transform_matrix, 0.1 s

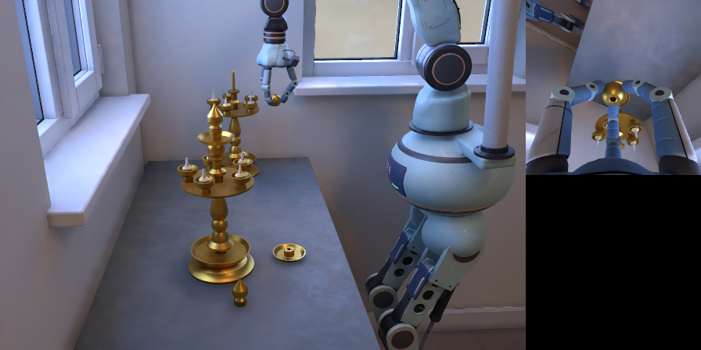R 420 -48 282, 0 0 -100, 100 -1 0, 30, tips 0 -23 146, 19 11 146, -21 11 146. Base. Camera 525 1345 648, -5 -92 -39, -100 5 -1
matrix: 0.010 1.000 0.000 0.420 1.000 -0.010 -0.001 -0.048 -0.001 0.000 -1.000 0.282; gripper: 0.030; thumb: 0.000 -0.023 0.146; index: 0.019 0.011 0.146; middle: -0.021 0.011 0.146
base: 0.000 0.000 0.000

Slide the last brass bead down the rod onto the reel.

matrix: 0.097 0.995 -0.001 0.425 0.995 -0.097 -0.010 -0.096 -0.010 0.000 -1.000 0.301; gripper: 0.015; thumb: 0.000 -0.011 0.141; index: 0.004 0.002 0.138; middle: -0.005 0.003 0.139
